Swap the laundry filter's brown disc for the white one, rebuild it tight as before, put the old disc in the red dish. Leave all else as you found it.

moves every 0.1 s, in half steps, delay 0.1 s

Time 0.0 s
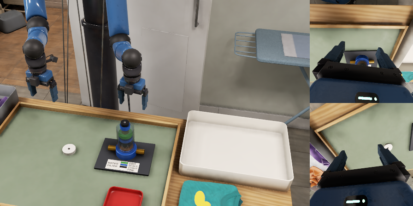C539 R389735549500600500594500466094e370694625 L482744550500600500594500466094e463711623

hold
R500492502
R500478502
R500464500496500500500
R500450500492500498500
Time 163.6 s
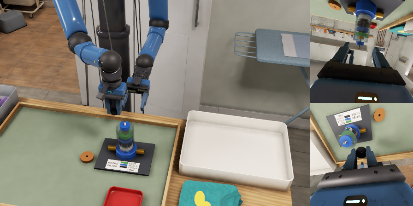C539 R470728515499600501400499501030e429687582 L482736534481534408598501480070e508708667

R544502465498444498500
R526502478498466498500
R510502490500484500500
R502500496500494500500
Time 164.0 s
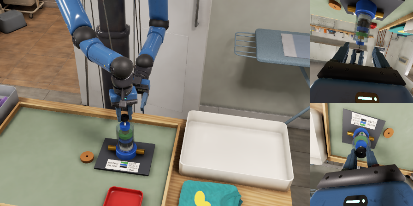C539 R477728510500600500404500471030e433679576 L482735535481534408598501480070e508708667

R500500500
hold
hold
R500508500
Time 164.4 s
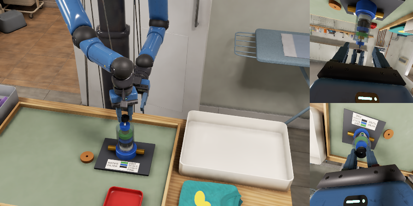C539 R477728510500600500404500470030e433679576 L481735535481534408598501480070e508708667

R500516498
R500518498
R500516500
R500516500
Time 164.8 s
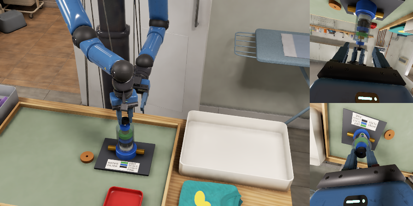C539 R477732509500600500404500471030e433679576 L481735535481534408598501480070e508708667

R500514500500508500500
R500506500500548500500
R500502500500588500500
R500502500500606500500
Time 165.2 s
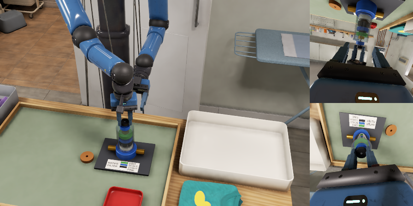C539 R476734509500600500400500505030e433679576 L481735535481534408598501480070e508708667

R500502500500608500500
R500502500500610500500
R500502500500610500500
R500502500500610500500
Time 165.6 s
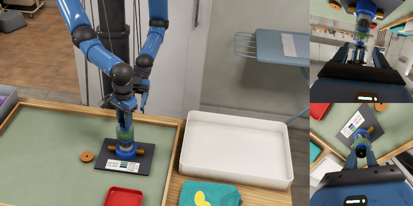C539 R476734510500600500437500578030e433679576 L481735535481534408598501480070e508708667

R500502500498608500500
R500502502498608500500
R500502502500610500500
R500502502500610500500
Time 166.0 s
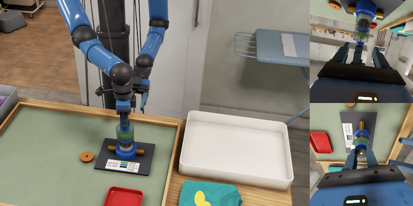C539 R476734510500600500516500599030e433680577 L481735535481534408598501480070e508708667

R502502500498608500500
R502502500500608500500
R502502500500610500500
R502502500498610500500
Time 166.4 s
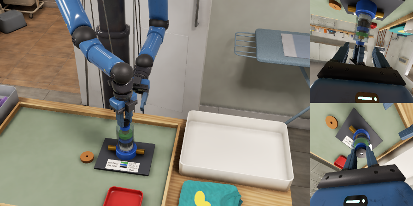C539 R476734510500600500584500554030e433680577 L481735535481534408598501480070e508708667

R502500500500608500500
R502500500500610500500
R502500500500610500500
R502500500500608500500
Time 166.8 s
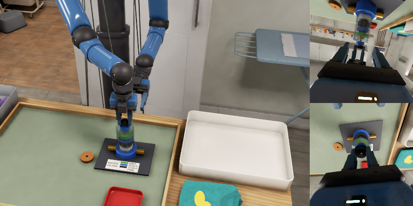C539 R477734510500600500597500474030e433680577 L481735535481534408598501480070e508708667

R502500500500608500500
R502500500500610500500
R500500500500610500500
R500500500500610500500
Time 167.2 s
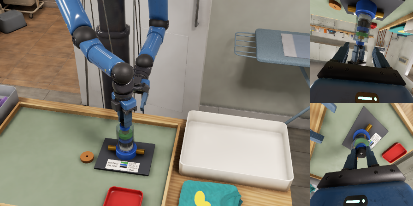C539 R477734510500600500546500411030e433680577 L481735535481534408598501480070e508708667

R500500500500610500500
R500500500500608500500
R500500500500602500500
R500500500500564500500
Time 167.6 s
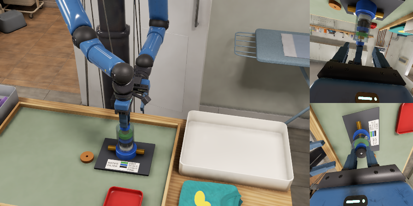C539 R477734510500600500467500406030e433679577 L481735535481534408598501480070e508708667

hold
hold
R500500500500500500500
R500500500500500500511
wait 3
